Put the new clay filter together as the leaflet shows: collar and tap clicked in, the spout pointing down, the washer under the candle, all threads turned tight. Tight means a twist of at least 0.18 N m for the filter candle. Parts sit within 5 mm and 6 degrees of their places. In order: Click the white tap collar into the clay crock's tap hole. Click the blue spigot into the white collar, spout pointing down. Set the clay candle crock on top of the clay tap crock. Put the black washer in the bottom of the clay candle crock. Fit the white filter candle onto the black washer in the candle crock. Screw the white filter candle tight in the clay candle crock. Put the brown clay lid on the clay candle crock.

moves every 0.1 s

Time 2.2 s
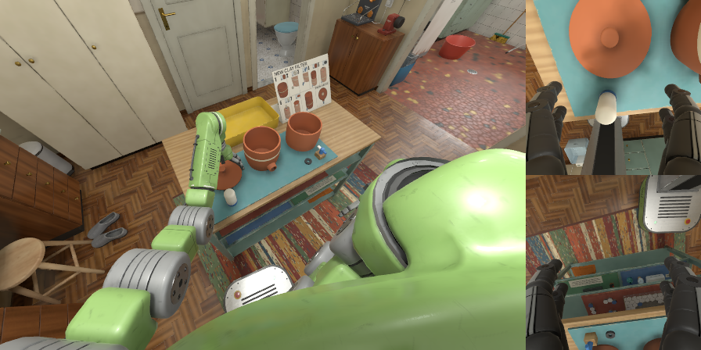C558 R586665309500600500407500463126t518426647i518574647m482574647r482426647e533618255 L453665357500600500593500537126t518574647i518426647m482426647r482574647e448620282

R499499499 L499499498t500499500i500501500m500501500r500499500
Rt500506500i500494500m500494500r500506500 L499492498t500494500i500506500m500506500r500494500
Rt500512500i500489500m500489500r500511500 L500482499t500488500i500512500m500512500r500488500
Ri500489500m500489500r500511500 L500470499t500488500i500512500m500512500r500488500
Rt500509499i500489499m500489499r500511499 L500462499t500491500i500511500m500511500r500489500
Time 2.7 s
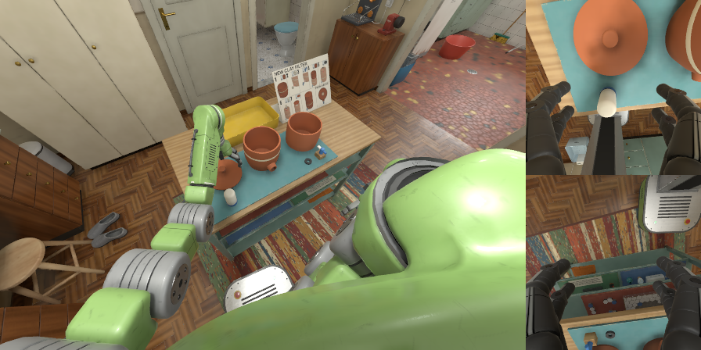C558 R586665309500600500407500463109t518438647i518563647m482563647r482437647e533618255 L453656356500600500593500537108t518562647i518438647m482438647r482562647e448618283

R500499498t500506500i500489500m500489500r500511500 L499462499t500494500i500511500m500511500r500489500
Rt500506500i500489500m500489500r500511500 L499467499t500495500i500511500m500511500r500489500
Rt500506500i500488500m500488500r500512500 L499478498t500495500i500511500m500511500r500489500
Rt500507500i500489500m500489500r500511500 L499489497t500494500i500511500m500511500r500489500
Rt500507500i500489500m500489500r500511500 Lt500493500i500511500m500511500r500489500
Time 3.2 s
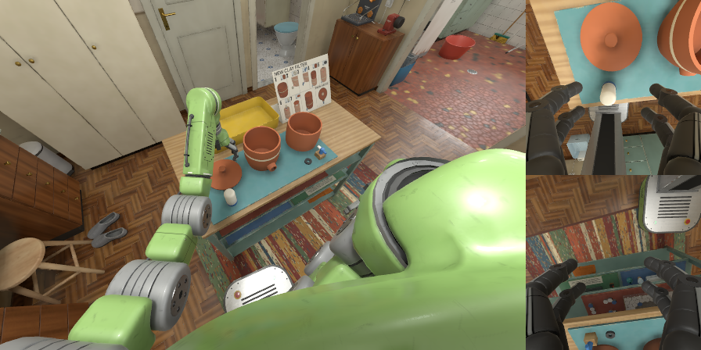C558 R586664309500600500407500463083t518447647i518546647m482546647r482454647e533618255 L453645357500600500593500537083t518553647i518454647m482454647r482546647e448610285

Rt500508500i500488500m500488500r500512500 Lt500492500i500511500m500511500r500489500
Rt500508500i500488500m500488500r500512500 Lt500491500i500512500m500512500r500488500
Rt500509500i500488500m500488500r500512500 L500498499t500491500i500512500m500512500r500488500
Rt500509500i500488500m500488500r500512500 Lt500491500i500512500m500512500r500488500
R499499497t500510500i500489500m500489500r500511500 Lt500490500i500511500m500511500r500489500
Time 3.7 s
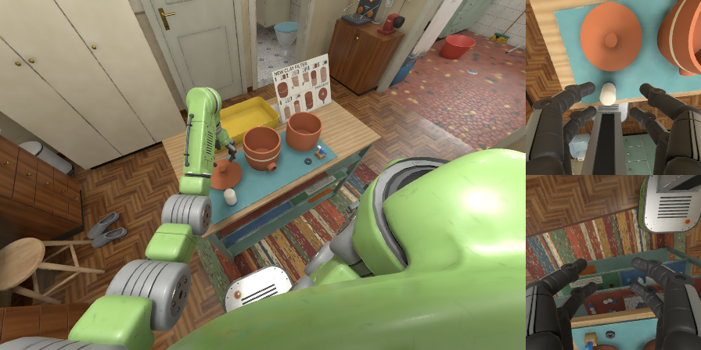C558 R586664308500600500407500463053t518460647i518529647m482529647r482471647e533618255 L453645357500600500593500537053t518540647i518470647m482470647r482530647e448610285

Rt500512500i500494500m500494500r500506500 Lt500488500i500506500m500506500r500494500
Rt500512500i500496500m500496500r500504500 Lt500488500i500504500m500504500r500496500
Rt500505500 Lt500498499i500503499m500503499r500497499
Rt500510497i500482494m500482494r500518494 Lt500489497i500518494m500518494r500482494
Rt500503500i500499500m500499500r500501500 Lt500496500i500501500m500501500r500499500
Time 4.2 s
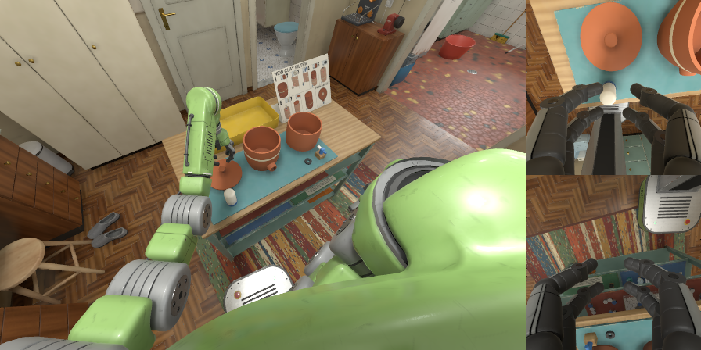C558 R586664308500600500407500463033t518473646i518521646m482521646r482479646e533618255 L453645357500600500593500537034t518529646i518479646m482479646r482521646e448610285

Rt500509498i500489497m500489497r500511497 B501496501
Rt500500501i500508502m500508502r500492502 Lt500500502 B502489503
Lt500499500 B503480505
Ri500508502m500508502r500492502 Lt500499500 B505472507
R504501501 B507464509
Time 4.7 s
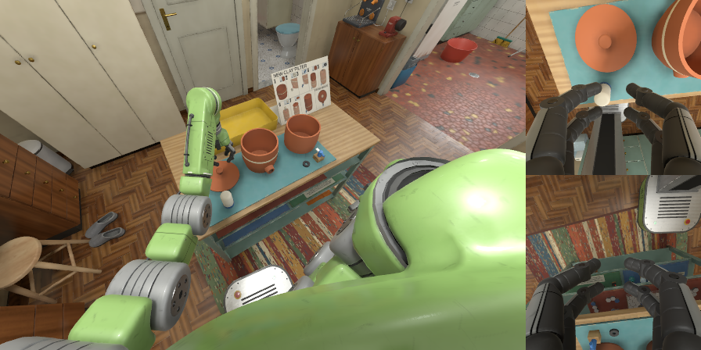C558 R587664309500600500407500463030t518477646i518522646m482522646r482478646e533618255 L453644357500600500593500537030t518523647i518477647m482477647r482523647e448610285

L504500501 B508457511
B508452512
B509447513
B510443514
B511441515
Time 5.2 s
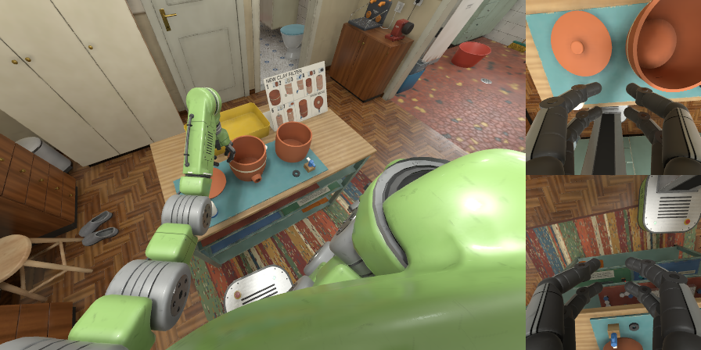C558 R586664308500600500407500463031t518476646i518523647m482523647r482477647e531618253 L453645357500600500593500537031t518523647i518477647m482477647r482523647e446610284

B512439515
B512439515
B511439515
B510442515
B510445514
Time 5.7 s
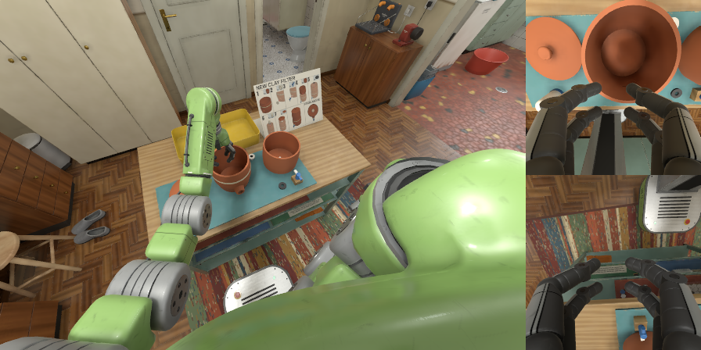C558 R586664308500600500407500463031t518476646i518523647m482523647r482477647e530618252 L453645356500600500593500537031t518523647i518477647m482477647r482523647e445610283

B509449513
B508454512
B507460510
B506468508
B505475506
